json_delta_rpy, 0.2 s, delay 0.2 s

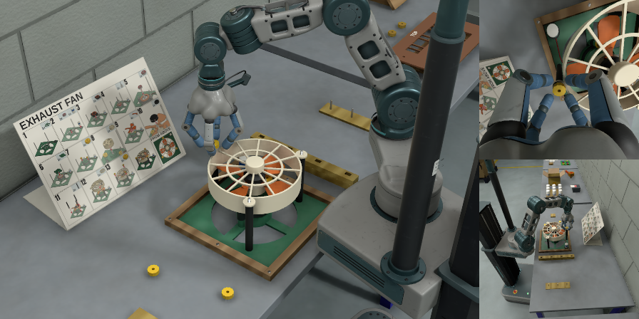R 464 210 968, 0 0 -100, -66 75 0, 37, tips 0 -28 157, 28 0 157, 0 28 157, -29 0 157. Base. Camera -609 1089 2024, 58 -52 -63, -67 -74 0

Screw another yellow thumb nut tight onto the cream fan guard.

{"arm": {"position": {"x": 0.3, "y": -0.1, "z": 0.0}, "rotation": {"roll": 0.1, "pitch": 0.0, "yaw": 25.7}, "grip": 0.21, "thumb": {"thumb_x": 0.0, "thumb_y": 3.1, "thumb_z": 0.0}, "index": {"index_x": -2.9, "index_y": 0.0, "index_z": 0.0}, "middle": {"middle_x": 0.0, "middle_y": -3.8, "middle_z": 0.0}, "ring": {"ring_x": 4.1, "ring_y": 0.0, "ring_z": 0.0}}}
